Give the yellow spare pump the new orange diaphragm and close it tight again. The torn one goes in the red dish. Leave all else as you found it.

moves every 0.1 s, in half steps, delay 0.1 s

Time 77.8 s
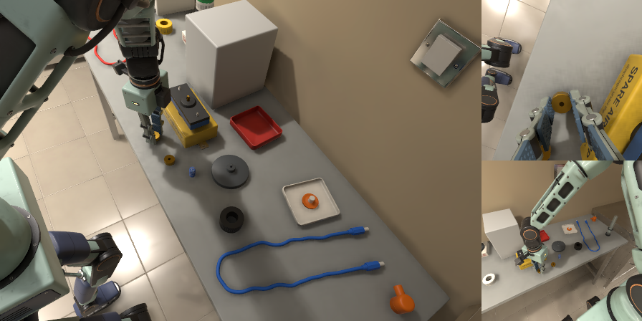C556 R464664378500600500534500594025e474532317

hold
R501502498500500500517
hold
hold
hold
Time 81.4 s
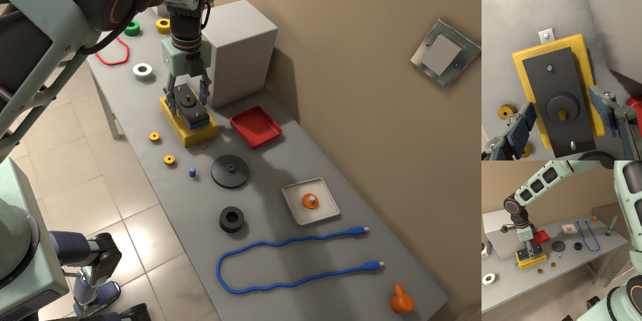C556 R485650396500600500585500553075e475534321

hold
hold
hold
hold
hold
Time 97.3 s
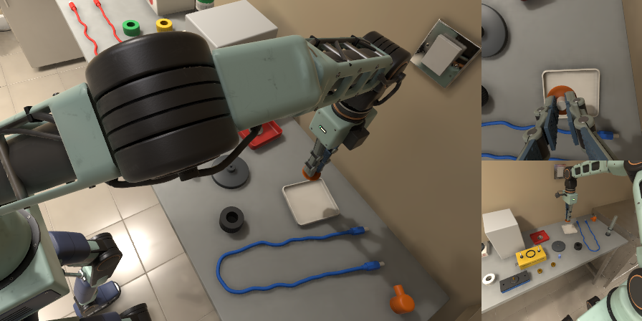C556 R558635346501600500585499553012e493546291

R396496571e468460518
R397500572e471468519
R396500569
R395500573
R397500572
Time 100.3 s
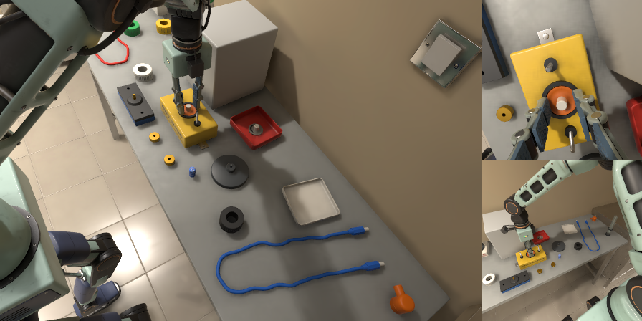C556 R485651396500600500585500553037e475535322

hold
R500488500
R500466500
R490442503
R472426506
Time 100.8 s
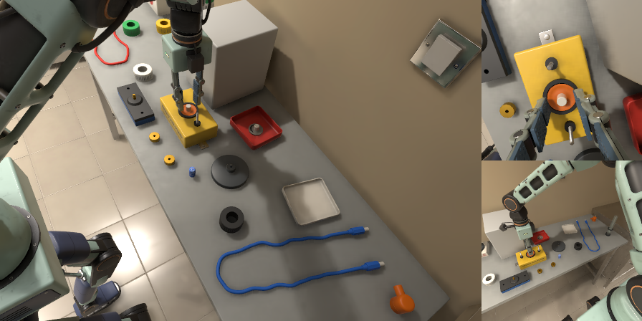C556 R485646396500600500585500553037e474533321

R440432516500500500540e467470492
R407460524
R387490532
R382506534
R395530528
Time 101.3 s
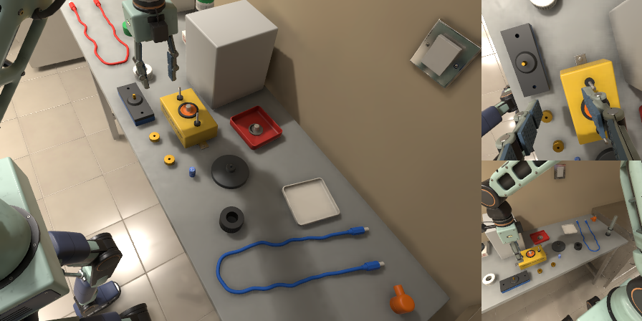C556 R459635403501600500585500553073e462526324

R416560523
R447570514
R474560505
R495534502
R500514500
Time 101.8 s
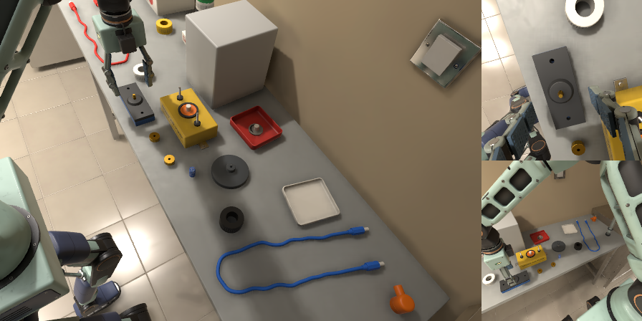C556 R446650406500600499585500553077e461531335

hold
hold
R500500500
R500510500
R498528499
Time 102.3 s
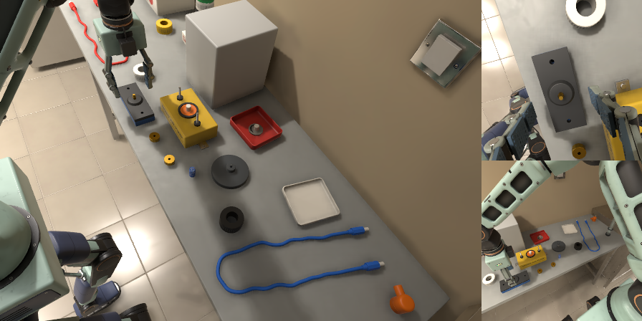C556 R447650406500600500585500553077e461531334

R498542499
R498548499
R500544500502500501500
R500540500e511522515
R500528500
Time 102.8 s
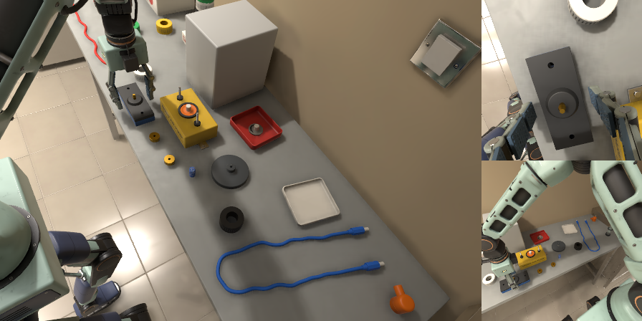C556 R446662406500600500585500553077e462536339

hold
hold
hold
R500500500500500500468
hold
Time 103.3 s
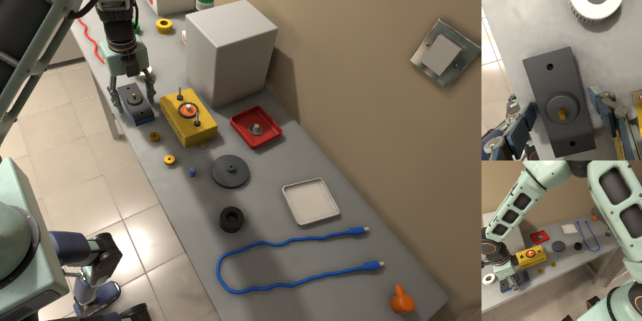C556 R446664406500600500585500553077e463538340

hold
hold
hold
hold
hold
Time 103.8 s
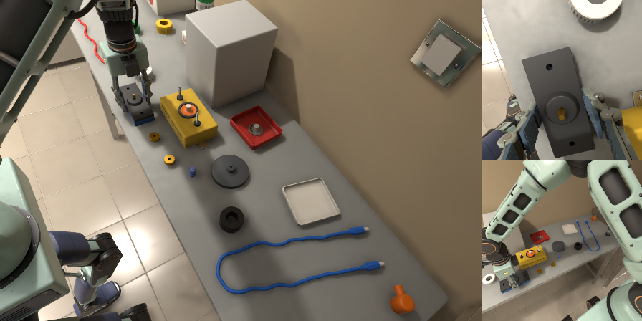C556 R446664406500600500585500553055e463538340

hold
R500480500
R500454500
R502422501
R504400500
R519390496
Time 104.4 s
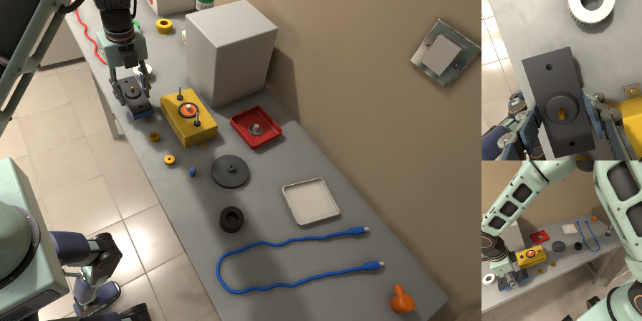C556 R446655406500600501585500553055e462533336

R538394491
R569422482e511478449
R598452473e527492452
R614480471
R614494471
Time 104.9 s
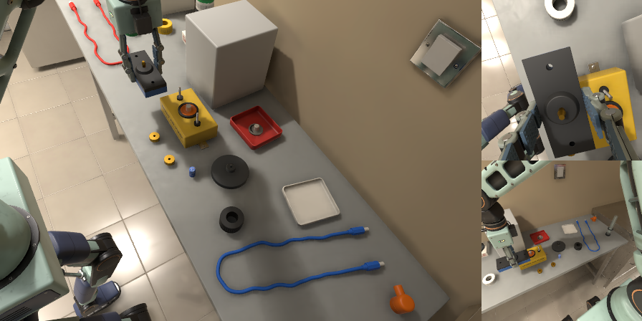C556 R460632402500600500585500553055e462525322

R601510472
R580522477
R548530486
R519532495
R503520499
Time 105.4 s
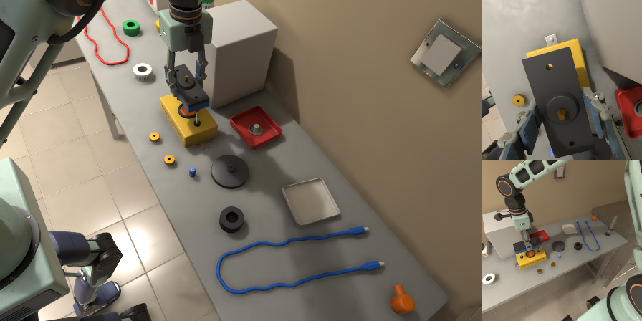C556 R484635396499600500585501553055e471529317

hold
hold
hold
R499510502
R499518502
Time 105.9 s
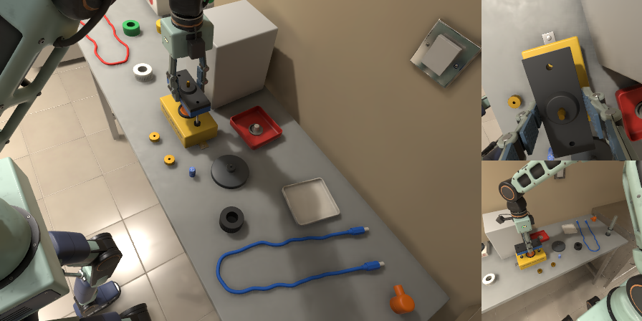C556 R485638396500600500585500553055e472530318

R500520500
R500516500
hold
hold
hold
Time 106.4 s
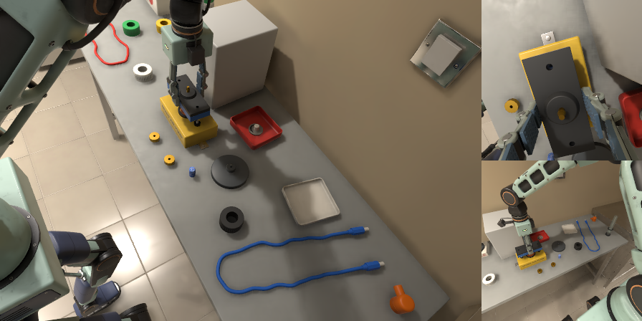C556 R485643396500600500585500553055e473531319

R501512498
R498524499
R498528499
R500526500
R500522500
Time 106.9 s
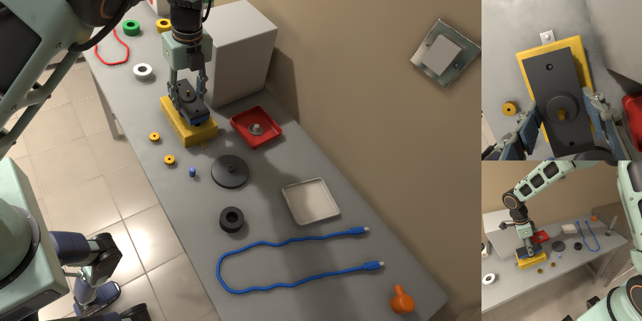C556 R485648396500600500585500553055e474533321

R500514500
R500506500
hold
hold
R500502500500500500521
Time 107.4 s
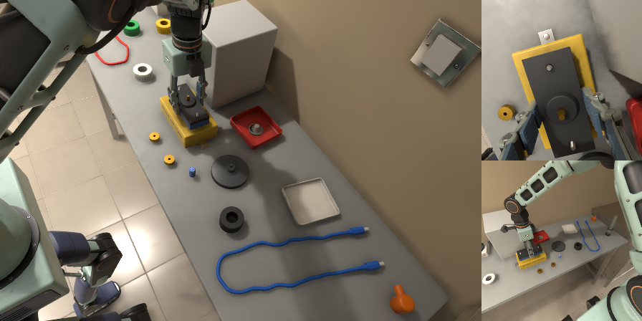C556 R485650396500600500585500553055e474534321

hold
hold
hold
hold
hold
R500488500
